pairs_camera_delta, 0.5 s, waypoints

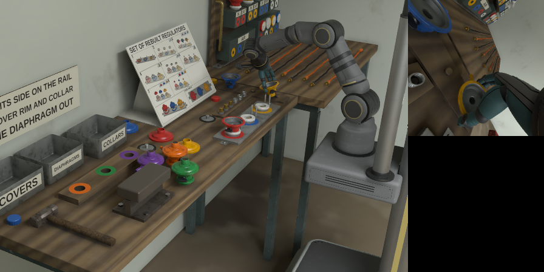R 258 -195 2321, 24 91 32, 42 -40 82, 66, tips 12 0 105, 21 80 105, 5 75 105. Base. Camera 850, 4 -90 -42

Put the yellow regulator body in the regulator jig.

position x=+10 y=+1 z=-4 rotation rx=+5.7 ry=-7.3 rz=+16.0 grip=-15 thumb thumb_x=+0 thumb_y=+17 thumb_z=+0 index index_x=-1 index_y=-11 index_z=+1 middle middle_x=+0 middle_y=-6 middle_z=-1 | base forward=+0 left=+0 turn_left=+0.0
